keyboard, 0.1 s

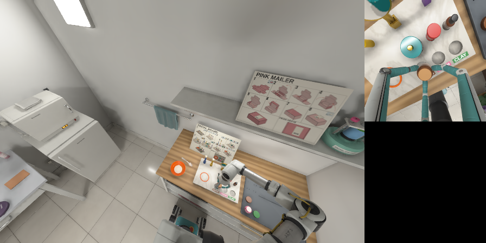R 299 1096 275, -1 100 -1, 6 -1 -100, 38, tips 0 -27 199, 22 13 199, -21 12 199. Base. Camera 1165, 0 74 67, 100 0 0

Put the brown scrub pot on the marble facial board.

> f1 x14
